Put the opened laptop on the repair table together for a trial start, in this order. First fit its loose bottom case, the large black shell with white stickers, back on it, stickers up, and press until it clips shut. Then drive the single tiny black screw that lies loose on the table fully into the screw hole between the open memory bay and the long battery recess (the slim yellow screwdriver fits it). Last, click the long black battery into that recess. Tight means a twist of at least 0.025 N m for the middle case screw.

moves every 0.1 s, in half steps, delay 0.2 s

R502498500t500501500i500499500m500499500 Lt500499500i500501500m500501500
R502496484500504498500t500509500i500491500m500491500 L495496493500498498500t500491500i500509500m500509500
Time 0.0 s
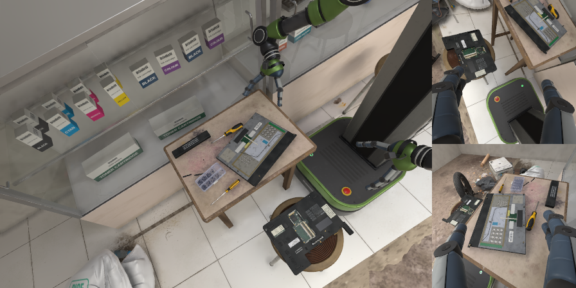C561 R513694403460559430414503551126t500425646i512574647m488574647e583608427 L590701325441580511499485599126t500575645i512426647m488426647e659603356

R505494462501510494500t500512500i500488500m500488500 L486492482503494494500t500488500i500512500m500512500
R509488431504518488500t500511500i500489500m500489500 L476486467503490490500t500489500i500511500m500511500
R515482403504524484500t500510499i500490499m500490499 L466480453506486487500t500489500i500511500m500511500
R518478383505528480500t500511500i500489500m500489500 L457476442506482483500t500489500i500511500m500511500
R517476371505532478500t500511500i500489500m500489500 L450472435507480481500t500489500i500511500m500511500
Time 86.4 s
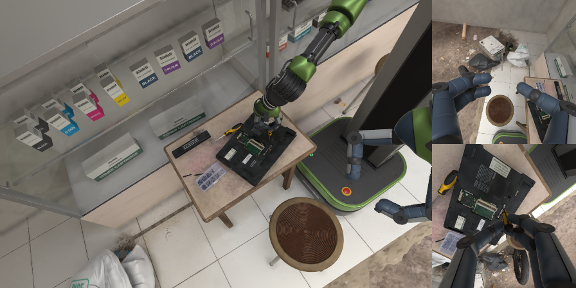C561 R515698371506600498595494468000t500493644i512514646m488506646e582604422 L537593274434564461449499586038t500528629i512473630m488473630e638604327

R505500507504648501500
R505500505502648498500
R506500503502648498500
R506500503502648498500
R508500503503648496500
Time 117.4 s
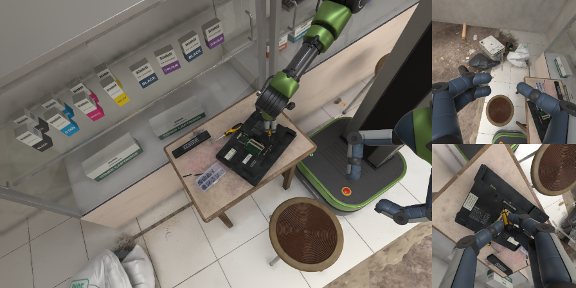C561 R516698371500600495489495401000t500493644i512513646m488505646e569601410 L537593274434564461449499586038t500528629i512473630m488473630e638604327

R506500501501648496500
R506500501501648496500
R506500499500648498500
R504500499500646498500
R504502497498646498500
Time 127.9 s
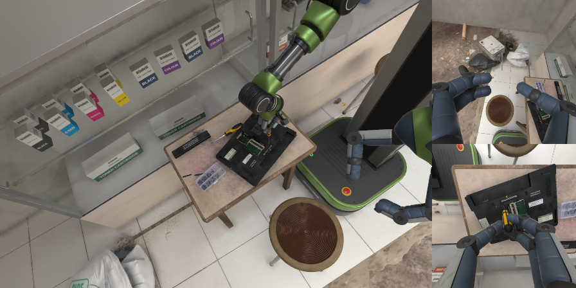C561 R516698371497600498413496451000t500493644i512513646m488505646e563600408 L537593274434564461449499586038t500528629i512473630m488473630e638604327

R504500497498650498500
R503500496498650498500
R501500496498648498500
R501502496498648500500
R500502498498650500500
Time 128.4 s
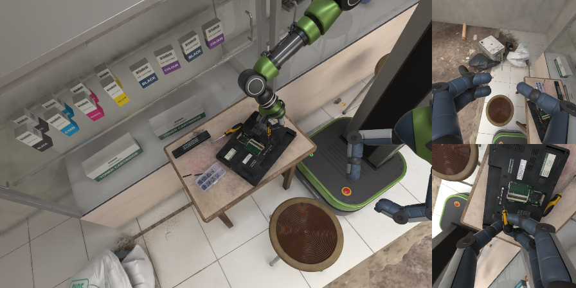C561 R517698370497600502420496560000t500493644i512513646m488505646e571603418 L537592274434564461449499586038t500528629i512473630m488473630e638604327

R500502498498650502500
R500500500498646502500
R498502500498642502500
R498500500497628504500
R498500500497610504500
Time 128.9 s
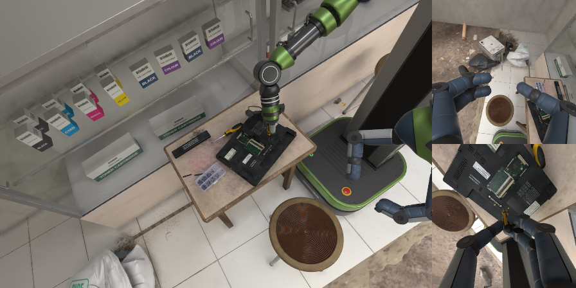C561 R516698370500600505500495600000t500493644i512513646m488505646e582604424 L537592274434564461449499586038t500528629i512473630m488473630e638604327

R498500498497586504500
R496500497497562504500
R498500498497540504500
hold
hold
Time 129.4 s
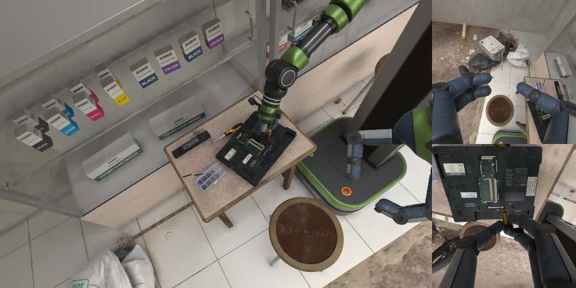C561 R515698370502600503562496578000t500493644i512513646m488505646e588604428 L537593274434564461449499586038t500528629i512473630m488473630e638604327

hold
hold
hold
R500494500500500500500
R498490500502500498500
R498488498502494498500t500510495i500486494m500496498
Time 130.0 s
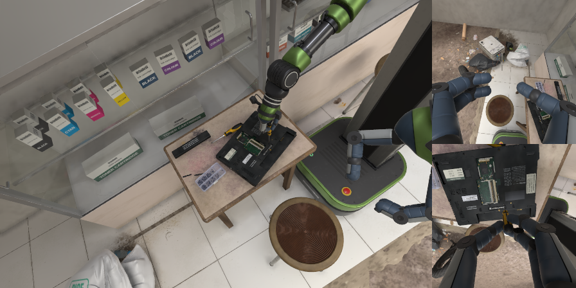C561 R515698370501600503567497574000t500493644i512513646m488505646e589604428 L537592274434564461449499586038t500528629i512473630m488473630e638604327

R500490498502486498500t500508497i500487495m500498499
R502494500500468500500
R504496501500446500500
R504498501500420500500i500488495
R506498501498398500500
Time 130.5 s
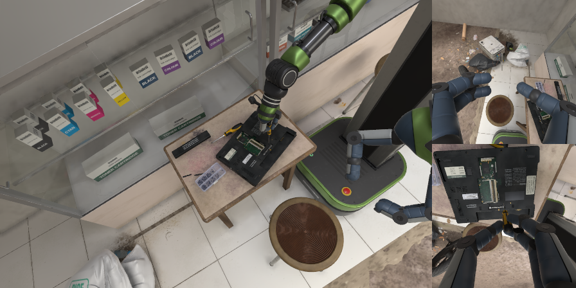C561 R515697370502600504561496579000t500492645i512513646m488505646e589604428 L537593274434564461449499586038t500528629i512473630m488473630e638604327

R504498501498380500500t500509496i500487495
R504496499498366500500t500511495i500486494m500496499
R504496499498356500500t500512494i500485494m500495498
R506498501498350498500t500513493i500484493
R505498505498348498500
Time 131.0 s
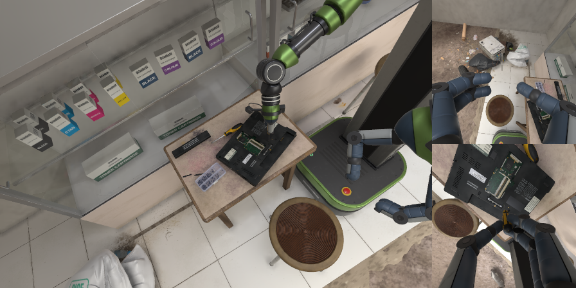C561 R516697370499600505496495600000t500492645i512513646m488505646e584604425 L537592274434564461449499586038t500528629i512473630m488473630e638604327

R505498507498348498500
R503496506500348498500
R503498506500348498500
R501498506502346498500
R501498508502346498500
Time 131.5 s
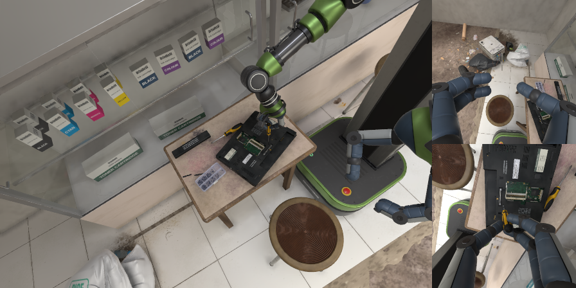C561 R517697371495600500406495535000t500493644i512513646m488505646e569602416 L537592274434564461449500586038t500528629i512473630m488473630e638604327

R501498508504348499500
R499498508504348499500
R497496506504348501500
R497498504502348500500
R497498504502348500500
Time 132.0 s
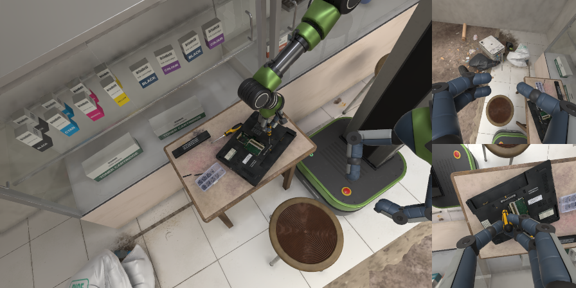C561 R516697372498600496425495434000t500493644i512513646m488505646e566600409 L537593274434564461449500586038t500528629i512473630m488473630e638604327

R498498502502348500500
R496498501502346502500
R498498500502346502500
R498498500500348502500
R498498498500348502500
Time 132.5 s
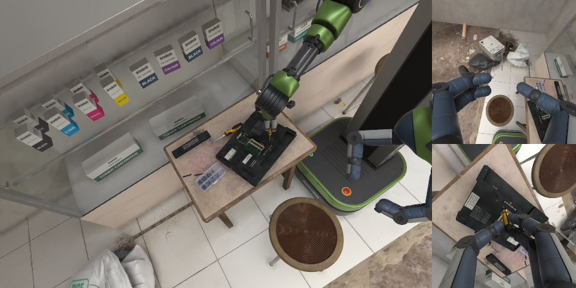C561 R516697372502600496513495401000t500493644i512513646m488505646e572602411 L537593274434564461449499586038t500528629i512473630m488473630e638604327

R498498498500348502500
R501498496500348502500
R500498498498356502500
R501500496498372502500
R499500496496396503500
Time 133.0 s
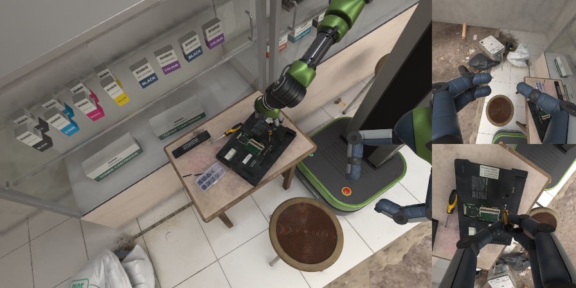C561 R515697371506600501597495475000t500493644i512513646m488505646e584604424 L537592274434564461449499586038t500528629i512473630m488473630e638604327

R499500496496418503500
R498500498496440503500
R498500500498456502500t500510496i500486494m500496498
R500500502498472500500t500507497i500487495m500498499
hold
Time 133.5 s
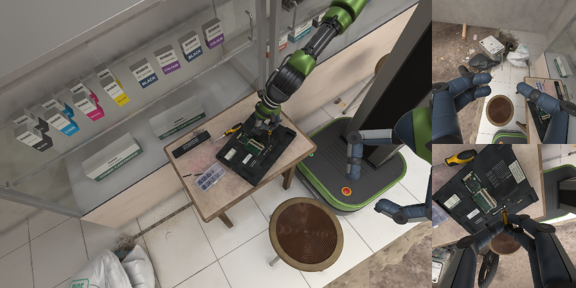C561 R515697370504600503593495537000t500493644i512513646m488505646e588604427 L537593274434564461449499586038t500528629i512473630m488473630e638604327

R502500500
R502500500500498502500t500508496
hold
hold
R502498502500500500500
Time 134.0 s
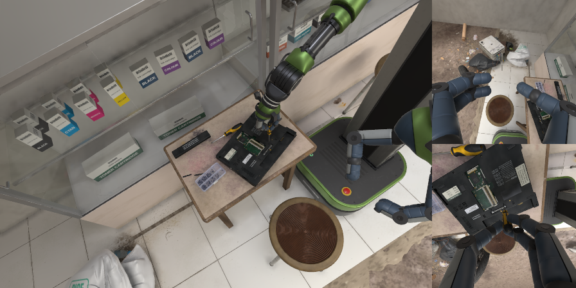C561 R515697370503600503588496548000t500492644i512513646m488505646e588604428 L537593274434564461449499586038t500528629i512473630m488473630e638604327

hold
hold
hold
R502502500
hold
R502504498
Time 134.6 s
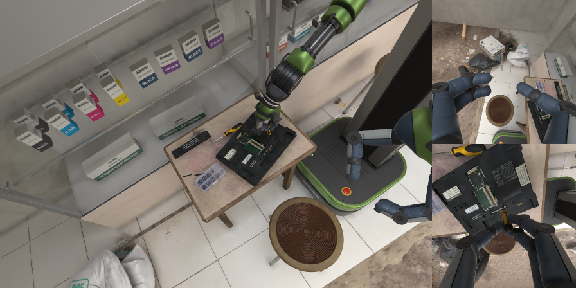C561 R515697370503600503588496548000t500492644i512513646m488505646e588604428 L537593274434564461449499586038t500528629i512473630m488473630e638604327

R502504500
R502504500
hold
R500502500
hold
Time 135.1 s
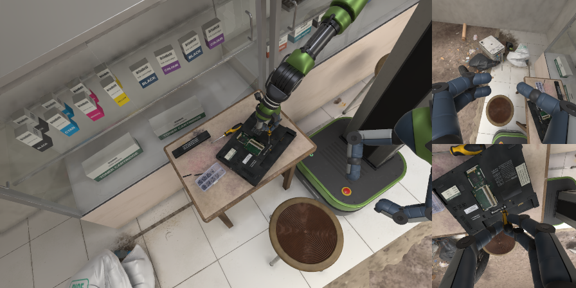C561 R515698370503600503588496548000t500492644i512513646m488505646e588604428 L537592274434564461449499586038t500528629i512473630m488473630e638604327

hold
R502500502t500509496
Rt500511495i500486494m500497498
Rt500512495i500485494m500495498
Rt500508497i500488495m500499500
hold
Rt500509496i500487495m500498499
Rt500511495i500486494m500496498
R502500502500512500500t500513494i500484493m500494497
R502502502500534500500t500508496i500488495m500499499
R502502502500562498500t500509496i500487495m500498499
R499502504502590500500t500510495i500486494m500497499
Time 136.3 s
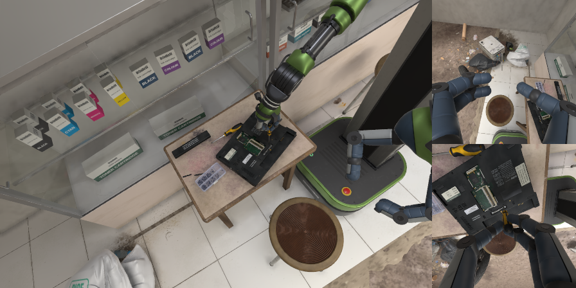C561 R515698370503600503591496542000t500493644i512513646m488505646e588604427 L537592274434564461449499586038t500528629i512473630m488473630e638604327

R499500506502610500500t500512494i500485493m500495498
R499500506502626502500i500484493m500494498
R499500506502638502500
R499500506502644502500
R501500506504646503500
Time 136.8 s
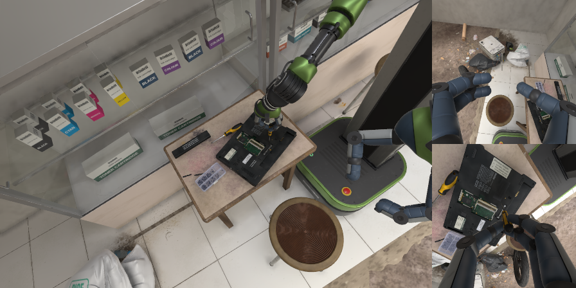C561 R515698371506600499595494469000t500493644i512513646m488505646e583604422 L537593274434564461449499586038t500528629i512473630m488473630e638604327

R503500506504646501500
R505500507504648501500
R505500505502648498500
R505500505502646498500
R506500503502646498500
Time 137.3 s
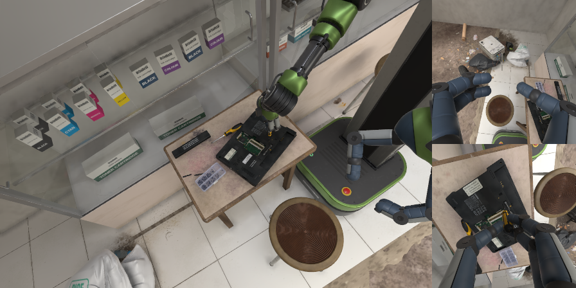C561 R516698371502600495532495405000t500493644i512513646m488505646e575603414 L537593274434564461449499586038t500528629i512473630m488473630e638604327

R508500503503646496500
R508500501503648496500
R508500501500648498500
R506500499500646498500
R506500499498646498500
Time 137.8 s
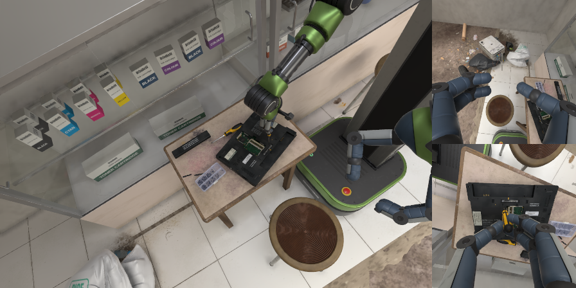C561 R516698371497600496435495424000t500493644i512513646m488505646e565600408 L537593274434564461449499586038t500528629i512473630m488473630e638604327

R504500497498646498500
R504502497498648498500
R503500496498648498500
R503500496498648498500
R503500496498648498500
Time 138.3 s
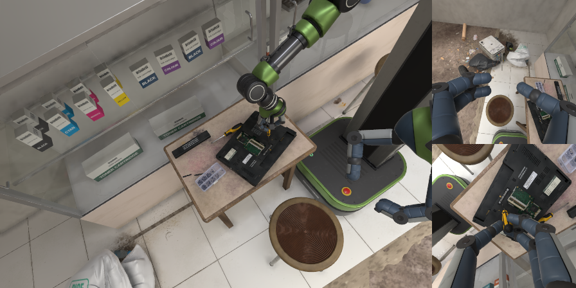C561 R517698371495600501404495527000t500493644i512513646m488505646e568602415 L537592274434564461449499586038t500528629i512473630m488473630e638604327

R501500496498648500500
R499502496498648502500
R498502498498646502500
R498502498496644501500
R498502500496640501500
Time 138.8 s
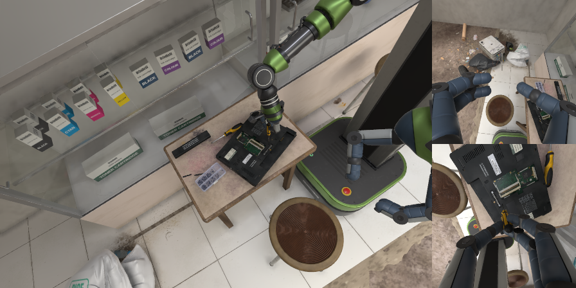C561 R516699370498600506464494593000t500493644i512513646m488505646e578604421 L537592274434564461449499586038t500528629i512473630m488473630e638604327

R498500500497624504500
R498500500497606504500
R498500498497580504500
R498500498497556504500
R498500498497534504500
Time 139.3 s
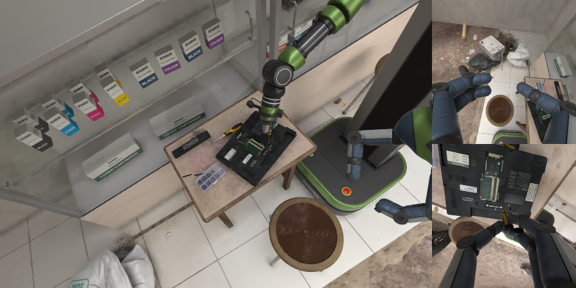C561 R516699371502600506550494587000t500493644i512513646m488505646e587604427 L537593274434564461449499586038t500528629i512473630m488473630e638604327

hold
hold
hold
hold
hold
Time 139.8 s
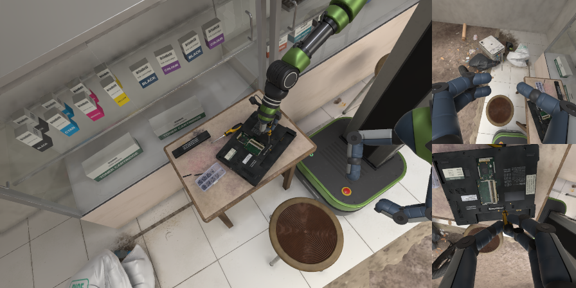C561 R515698370502600504566496575000t500493644i512513646m488505646e588604428 L537592274434564461449499586038t500528629i512473630m488473630e638604327

R500494500500500498500
R500488498502500498500
R500486498502494498500t500509496i500485494m500496499
R500488498502486500500t500507497i500487495m500498499
R504494501500466500500
R504496501500446500500
R504498501500420500500t500508497
